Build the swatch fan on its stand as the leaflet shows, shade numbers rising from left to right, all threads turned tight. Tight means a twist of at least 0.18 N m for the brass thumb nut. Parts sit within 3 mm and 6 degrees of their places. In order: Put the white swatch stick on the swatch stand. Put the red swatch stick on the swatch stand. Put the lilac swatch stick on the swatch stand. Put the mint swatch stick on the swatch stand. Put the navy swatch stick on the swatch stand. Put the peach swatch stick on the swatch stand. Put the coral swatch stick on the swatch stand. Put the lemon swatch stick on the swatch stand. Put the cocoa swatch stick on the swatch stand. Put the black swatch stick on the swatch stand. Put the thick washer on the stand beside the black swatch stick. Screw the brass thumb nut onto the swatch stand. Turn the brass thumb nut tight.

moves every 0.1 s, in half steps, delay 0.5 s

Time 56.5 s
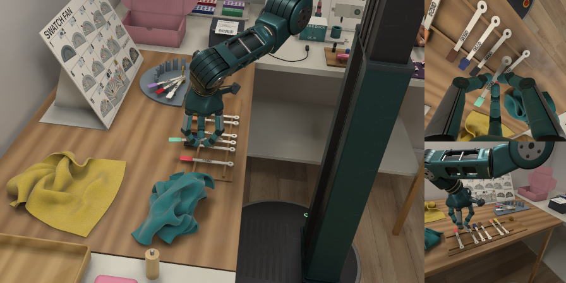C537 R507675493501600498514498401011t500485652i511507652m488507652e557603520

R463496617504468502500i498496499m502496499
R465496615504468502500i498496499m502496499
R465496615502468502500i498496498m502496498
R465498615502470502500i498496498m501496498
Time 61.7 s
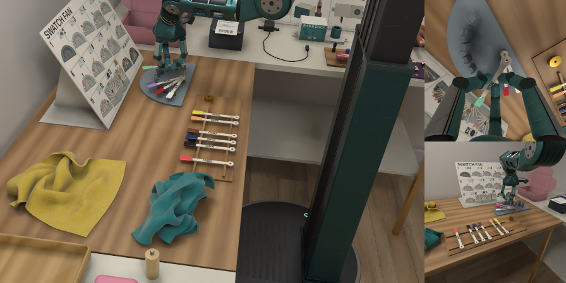C537 R483673576500600500532500405012t500485652i512507652m488507652e550603539

Ri499496498m502496498
R500502500i499496499m501496499
Ri499496499m501496498
Ri499496499m501496498
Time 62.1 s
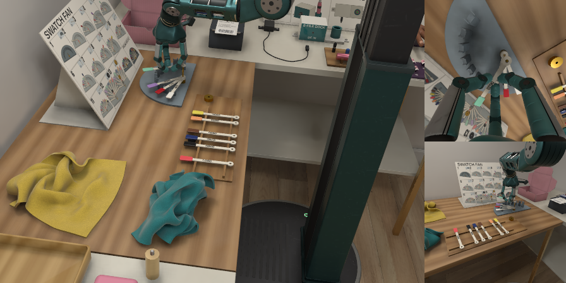C537 R483674576500600500532500405011t500485652i512507652m488507652e550603539

Ri498496499m501496499
Ri498496499m501496499
Ri498496499m501496499
Ri499496499m502496499
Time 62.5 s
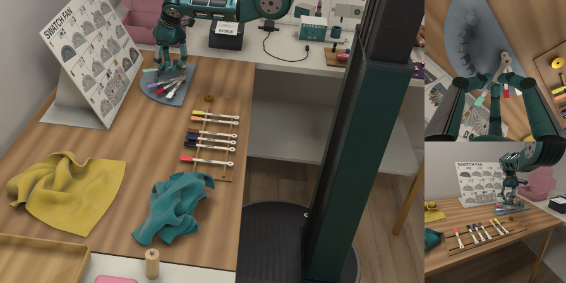C537 R483675576500600500532500405011t500485652i512507652m488507652e550603539

R500502500i499496499m502496499
R500510500i499496499m502496499
R500520500500498500500i499496499m502496499
R500524498i498496499m502496499
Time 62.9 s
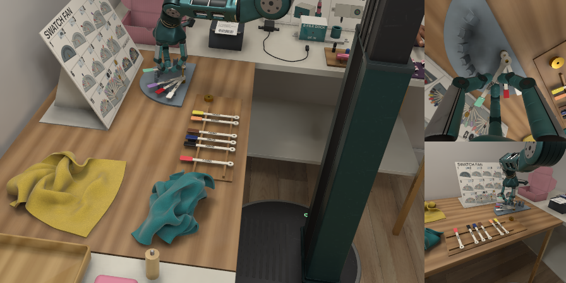C537 R483675576500600500532500405011t500485652i512507652m488507652e550603539

R500524498500498502500i498496498m502496498
R500516500i498496498m502496498
R500508500i499496498m501496498
Ri499496499m501496499
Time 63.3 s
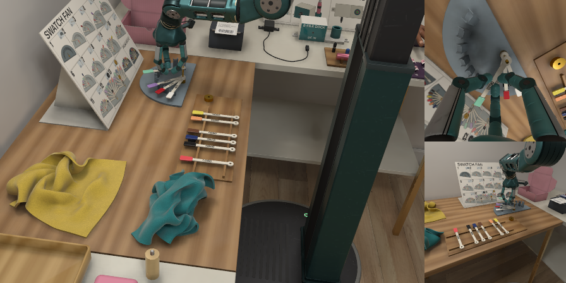C537 R483677576500600500532500405011t500485652i512507652m488507652e550603539

R500502500i499496499m501496499
Ri499496499m501496499
Ri499496499m501496499
Rt500505498i499497499m501497499
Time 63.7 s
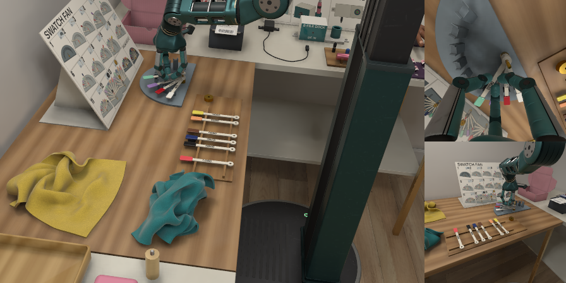C537 R483681575500600500533500406011t500485652i511507652m488507652e549602539

Rt500502500i500499500m500499500
Rt500499500i501500500m499500500
Rt500499500i501501500m499501500
Rt500498499i502501500m498501500
Rt500498499i503502500m497502500
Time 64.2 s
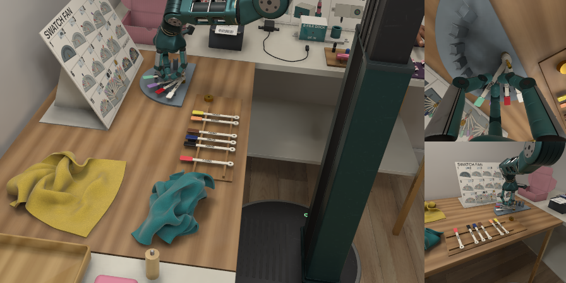C537 R483681575500600500533500406011t500485652i512507652m488507652e549602539

R500500500i504502500m496502500
Rt500499500i504502501m496502501
hold
hold
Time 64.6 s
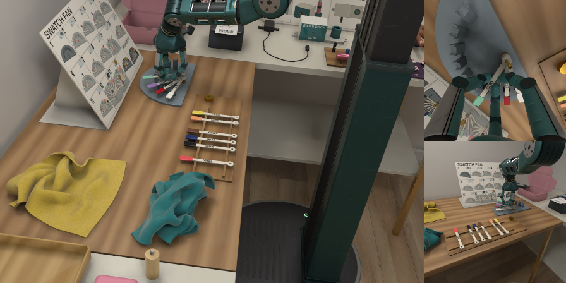C537 R483681575500600500533500406013t500483653i512507651m488507652e549602539

R500496500
R500494500
hold
R500498500
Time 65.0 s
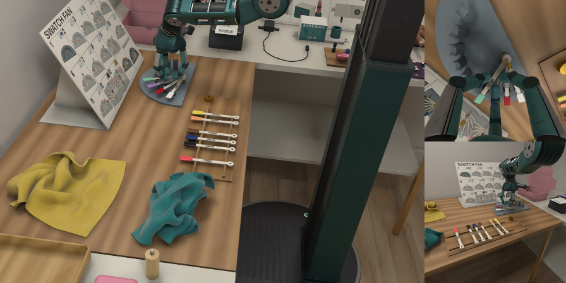C537 R483681575500600500533500406019t500481652i515509652m485509652e549602539

hold
hold
hold
R500484498
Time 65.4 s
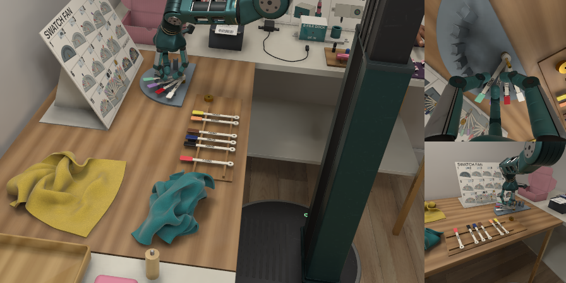C537 R483680575500600500533500406021t500481652i516509652m484509652e549602539

R503468492500502500500
R513462471500504500500
R525464446500508500500
R540476418500512500500
R550490396498516500500
R555500389498516498500
